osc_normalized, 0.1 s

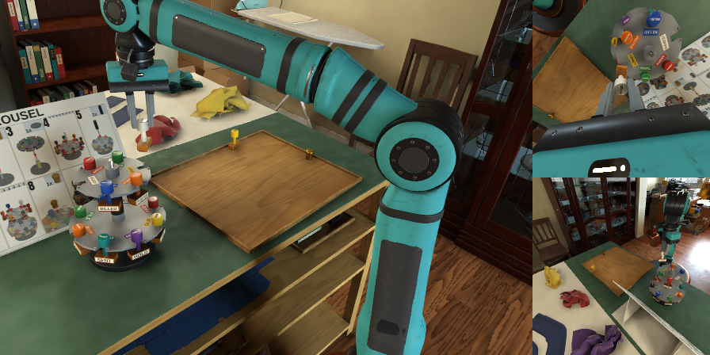R 590 245 1133, 0 -1 -100, 35 94 -1, 22. Camera -179 600 1523, 62 -58 -53, -65 -76 7

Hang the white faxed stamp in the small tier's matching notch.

[0.006, 0.174, 0.021, -0.001, -0.005, 0.163, 0.99]
